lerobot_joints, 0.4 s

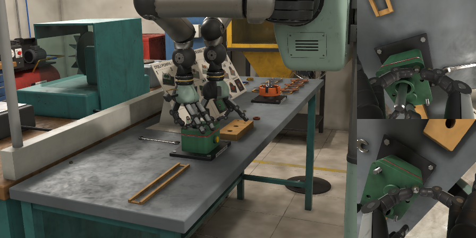R joints 96 25 -116 121 -67 -8 -31, 395 -99 93, 1 0 -100, -83 -56 0, 9, tips 0 -15 128, 23 101 131, 0 11 129, -23 100 131. L joints 94 9 -111 98 -69 0 -21, 465 -1 93, 1 0 -100, 94 -34 1, 10, tips 0 15 129, 23 -101 131, 0 -12 130, -23 -100 131. Torso joints 831. Base. Camera -183 1358 511, 43 -87 -25, -90 -44 -4
{"right_j1.pos": 96.0, "right_j2.pos": 25.0, "right_j3.pos": -115.8, "right_j4.pos": 121.1, "right_j5.pos": -67.2, "right_j6.pos": -7.6, "right_j7.pos": -30.5, "right_grip.pos": 7, "right_thumb_x.pos": 0.0, "right_thumb_y.pos": -15.1, "right_thumb_z.pos": 128.3, "right_index_x.pos": 23.0, "right_index_y.pos": 100.8, "right_index_z.pos": 130.6, "right_middle_x.pos": 0.0, "right_middle_y.pos": 11.2, "right_middle_z.pos": 129.2, "right_ring_x.pos": -23.0, "right_ring_y.pos": 100.0, "right_ring_z.pos": 131.1, "left_j1.pos": 93.7, "left_j2.pos": 8.8, "left_j3.pos": -111.4, "left_j4.pos": 97.9, "left_j5.pos": -68.9, "left_j6.pos": -0.3, "left_j7.pos": -21.1, "left_grip.pos": 8, "left_thumb_x.pos": 0.0, "left_thumb_y.pos": 15.2, "left_thumb_z.pos": 128.6, "left_index_x.pos": 23.0, "left_index_y.pos": -101.0, "left_index_z.pos": 130.7, "left_middle_x.pos": 0.0, "left_middle_y.pos": -12.1, "left_middle_z.pos": 130.0, "left_ring_x.pos": -23.0, "left_ring_y.pos": -100.4, "left_ring_z.pos": 130.9, "t1.pos": 831.3, "forward.pos": 0.0, "left.pos": 0.0, "turn_left.pos": 0.0}

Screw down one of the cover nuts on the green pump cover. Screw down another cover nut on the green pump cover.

{"right_j1.pos": 94.3, "right_j2.pos": 25.0, "right_j3.pos": -114.7, "right_j4.pos": 120.7, "right_j5.pos": -68.7, "right_j6.pos": -8.7, "right_j7.pos": -18.1, "right_grip.pos": 0, "right_thumb_x.pos": 0.0, "right_thumb_y.pos": -3.8, "right_thumb_z.pos": 121.7, "right_index_x.pos": 23.0, "right_index_y.pos": 95.3, "right_index_z.pos": 135.0, "right_middle_x.pos": 0.0, "right_middle_y.pos": -6.6, "right_middle_z.pos": 118.7, "right_ring_x.pos": -23.0, "right_ring_y.pos": 96.0, "right_ring_z.pos": 134.7, "left_j1.pos": 94.8, "left_j2.pos": 7.9, "left_j3.pos": -113.9, "left_j4.pos": 98.0, "left_j5.pos": -66.7, "left_j6.pos": 0.5, "left_j7.pos": -32.2, "left_grip.pos": 0, "left_thumb_x.pos": 0.0, "left_thumb_y.pos": 13.4, "left_thumb_z.pos": 127.9, "left_index_x.pos": 23.0, "left_index_y.pos": -102.0, "left_index_z.pos": 129.7, "left_middle_x.pos": 0.0, "left_middle_y.pos": -8.8, "left_middle_z.pos": 129.1, "left_ring_x.pos": -23.0, "left_ring_y.pos": -101.4, "left_ring_z.pos": 129.3, "t1.pos": 836.2, "forward.pos": 0.0, "left.pos": 0.1, "turn_left.pos": 0.0}
